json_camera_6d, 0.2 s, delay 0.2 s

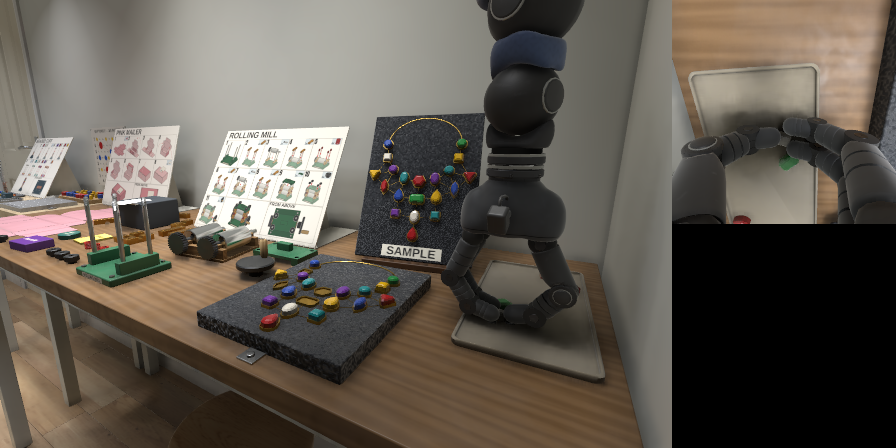R 209 119 447, 1 97 22, -78 -13 61, 4, tips 0 -16 159, 15 8 159, -15 14 160. Base. Camera 228, -1 -97 -23
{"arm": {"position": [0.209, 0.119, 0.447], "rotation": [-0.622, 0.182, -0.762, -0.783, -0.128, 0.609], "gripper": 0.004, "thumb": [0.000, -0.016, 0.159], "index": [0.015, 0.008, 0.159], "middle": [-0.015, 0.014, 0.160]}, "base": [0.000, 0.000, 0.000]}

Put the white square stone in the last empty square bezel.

{"arm": {"position": [0.209, 0.114, 0.446], "rotation": [-0.622, 0.181, -0.762, -0.783, -0.129, 0.609], "gripper": 0.000, "thumb": [0.000, -0.009, 0.155], "index": [0.015, 0.005, 0.157], "middle": [-0.015, 0.006, 0.157]}, "base": [0.000, 0.000, 0.000]}
